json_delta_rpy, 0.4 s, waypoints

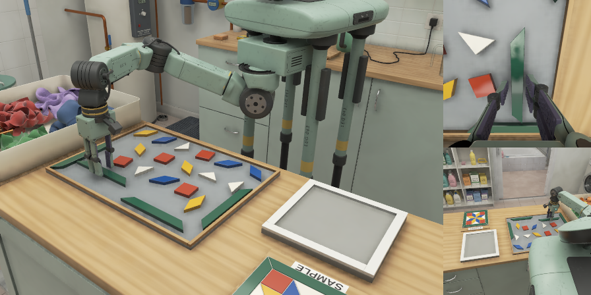R 761 -72 37, 0 0 -100, 99 17 0, 33. Base. Camera 1187 822 576, -62 -64 -46, -72 69 1

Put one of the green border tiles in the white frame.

{"arm": {"position": {"x": 0.0, "y": 0.1, "z": -5.4}, "grip": 0.16}, "base": {"forward": -0.1, "left": 0.0, "turn_left": 0.0}}
